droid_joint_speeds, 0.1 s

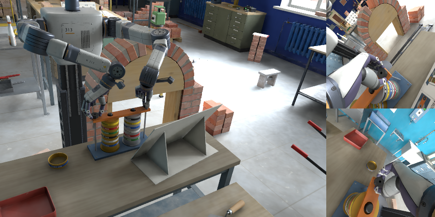R joints 98 4 -113 79 92 -105 163, 540 -59 215, 0 0 -100, -4 -100 0, 26, tips 16 25 124, 24 66 125, 6 67 125, -9 40 59, -21 40 53. L joints 92 24 -107 67 112 -111 -157, 540 200 215, 0 0 -100, 94 -35 0, 26, tips 15 -25 124, 24 -67 125, 7 -67 125, -10 -40 59, -21 -40 53. Torso joints 835. Base. Camera 1555 -395 856, -72 50 -49, 52 85 10

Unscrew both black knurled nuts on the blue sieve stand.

[0.00, 0.00, 0.00, 0.00, 0.00, 0.00, 0.00, 0.89, 0.000, 0.011, -0.011, 0.000, 0.000, 0.000, -0.002, 0.000, -0.011, 0.000, 0.000, 0.000, 0.000, 0.000, 0.000, 0.00, 0.00, 0.00, 0.00, 0.00, 0.00, 0.00, 0.88, 0.000, 0.000, 0.000, 0.000, 0.000, 0.000, 0.000, 0.000, 0.000, 0.000, 0.000, 0.000, 0.000, 0.000, 0.000, 0.000, 0.000, 0.000, 0.00]
